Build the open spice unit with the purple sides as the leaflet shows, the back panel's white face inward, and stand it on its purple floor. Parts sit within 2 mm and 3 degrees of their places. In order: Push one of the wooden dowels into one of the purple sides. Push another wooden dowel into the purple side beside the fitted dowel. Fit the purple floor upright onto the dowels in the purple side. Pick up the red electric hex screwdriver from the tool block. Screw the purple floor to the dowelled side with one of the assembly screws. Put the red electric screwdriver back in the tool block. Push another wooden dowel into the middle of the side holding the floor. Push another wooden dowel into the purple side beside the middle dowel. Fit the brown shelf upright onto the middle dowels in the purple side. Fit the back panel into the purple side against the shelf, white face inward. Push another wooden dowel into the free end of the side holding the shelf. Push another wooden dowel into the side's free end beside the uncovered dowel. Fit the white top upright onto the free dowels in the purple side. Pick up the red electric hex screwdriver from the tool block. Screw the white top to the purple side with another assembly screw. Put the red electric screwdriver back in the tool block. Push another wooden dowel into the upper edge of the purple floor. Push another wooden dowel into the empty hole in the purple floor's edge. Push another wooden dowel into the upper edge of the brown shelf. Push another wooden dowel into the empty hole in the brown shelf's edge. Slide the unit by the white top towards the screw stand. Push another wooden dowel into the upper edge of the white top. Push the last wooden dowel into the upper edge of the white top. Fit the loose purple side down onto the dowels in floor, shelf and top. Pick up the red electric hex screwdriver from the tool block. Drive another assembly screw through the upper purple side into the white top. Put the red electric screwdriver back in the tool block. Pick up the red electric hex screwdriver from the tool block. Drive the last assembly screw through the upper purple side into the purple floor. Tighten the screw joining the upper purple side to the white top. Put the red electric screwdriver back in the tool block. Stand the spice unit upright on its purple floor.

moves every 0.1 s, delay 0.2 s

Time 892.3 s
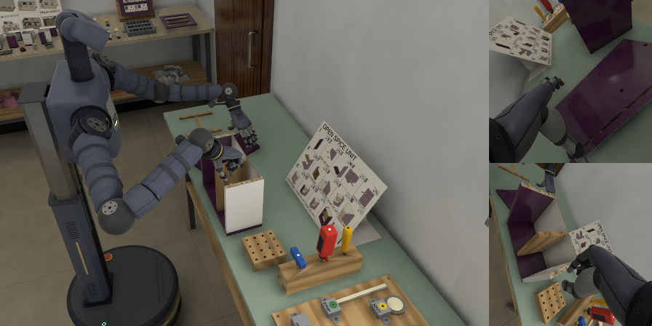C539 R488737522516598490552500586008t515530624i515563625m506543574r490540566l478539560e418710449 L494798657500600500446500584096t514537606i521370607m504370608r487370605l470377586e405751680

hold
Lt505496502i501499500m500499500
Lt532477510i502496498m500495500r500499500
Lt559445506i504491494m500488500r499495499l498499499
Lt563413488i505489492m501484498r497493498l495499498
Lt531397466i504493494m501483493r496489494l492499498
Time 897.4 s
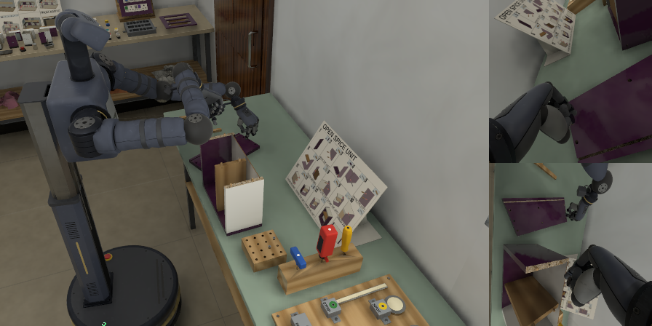C539 R471734596537576446542538582000t521544580i517547624m506543574r490540566l478538560e465693525 L503796659498600499424499565000t521456580i518452625m506457574r490460566l477461560e409749678

R477509514498488515500 L505498501500495500500
R477509514498488515500 L506499502500495500500
R477509514497489515500 L506499501500495500500
R477509514497489515500 L506498500500495500500
R477509514498489515500 L506498500500495500500
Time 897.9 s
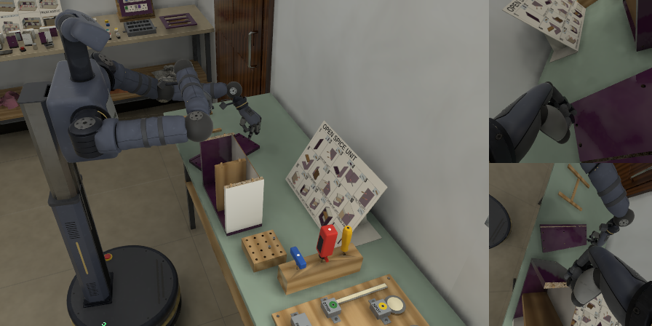C539 R458739604526582449512550586000t521544580i518546624m506543574r490540566l478538560e465695531 L507795660498600499419499558000t521456580i518452625m506457574r490460566l477461560e411748677

R477509514498489515500 L506498501500494500500
R477509514497489515500 L506498501500494500500
R477510514497489514500 L506498501500495500500
R477513513498488514500 L506498501500495500500
R477516513500487513500e496509513 L506498501500495500500
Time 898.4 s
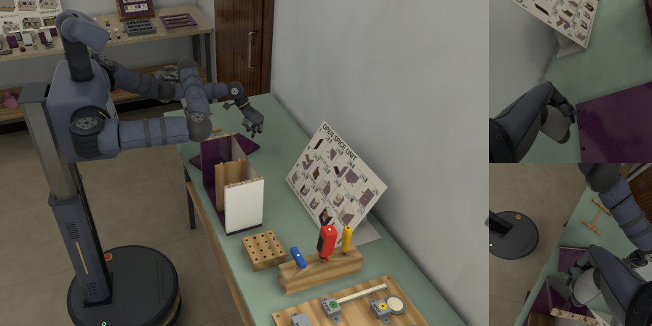C539 R445744611513584448479554582000t521544580i518546624m506543574r490540566l478538560e463702540 L510794660498600498413499549000t521456580i518452625m506457574r490460566l477461560e412748676

R484524509503488509500e498507505 L506498501500495500500
R494533502508489501500e501513491 L506499501500495501500
R504537495512492494500 L506499500500495501500
R513534490513497489500 L506498499500494500500
R517531487513499487500e503519466 L506498500500494500500
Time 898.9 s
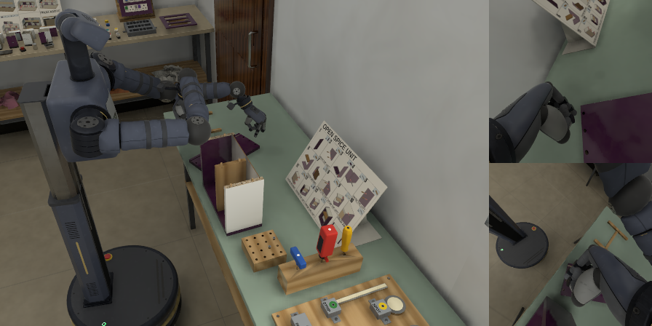C539 R437755616512588453456547577000t521544580i518546624m506543574r490540566l478538560e462709544 L513794661498600498409499542000t521456580i518452625m506457574r490460566l477461560e414746674

R517530487513500487500e500523466 L506498501500495500500
R517529488513500486500 L505499502501496500500
R518530488513500486500 L504502501500496500500
R518530488513500486500 L503504500500497500500
R517530488513500486500 L502506500500498500500
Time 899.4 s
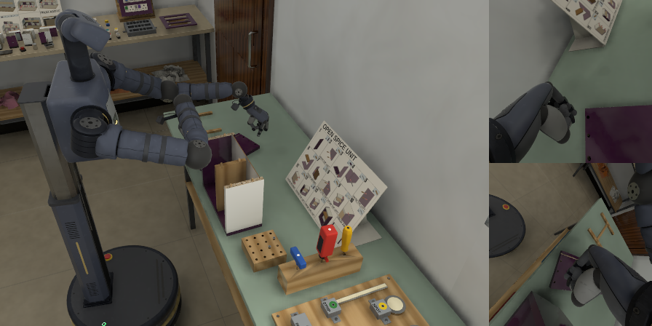C539 R448774611536591478464535586000t521544580i518546624m506543574r490540566l478538560e463719527 L516793661497600498405498532000t521456580i518452625m506457574r490460566l477461560e416745673

R517530488513500486500 L502507500
R517532488513500487500 L501507500500499500500
R514532490510500489500 L501507500500498500500
R507530494505500493500 L501508500
R503522498502500497500 L501506500
